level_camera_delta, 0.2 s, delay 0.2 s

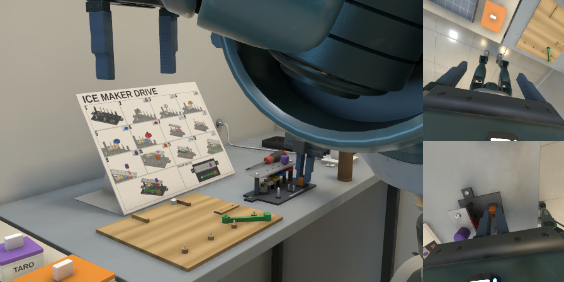R 238 343 1135, -4 99 13, 76 11 -64, 13. L -89 27 564, 0 100 0, 51 0 86, 110. Base. Camera 1226, 0 21 98, 100 1 0

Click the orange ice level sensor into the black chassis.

R499502502487500496487 L500500500 B500500500
